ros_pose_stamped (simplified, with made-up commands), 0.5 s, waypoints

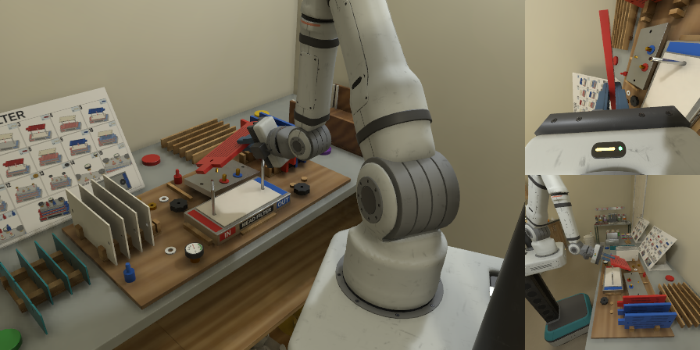R 454 -341 204, 83 -40 -38, -45 -9 -89, 9. Base. Camera 55 580 703, 31 -81 -50, -93 -36 1
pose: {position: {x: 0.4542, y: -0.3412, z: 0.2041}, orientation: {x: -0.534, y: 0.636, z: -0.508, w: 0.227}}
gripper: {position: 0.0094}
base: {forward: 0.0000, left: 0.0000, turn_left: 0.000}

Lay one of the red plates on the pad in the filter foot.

pose: {position: {x: 0.4190, y: -0.2932, z: 0.1652}, orientation: {x: -0.394, y: 0.604, z: -0.579, w: 0.380}}
gripper: {position: 0.0000}
base: {forward: -0.0003, left: 0.0000, turn_left: 0.000}
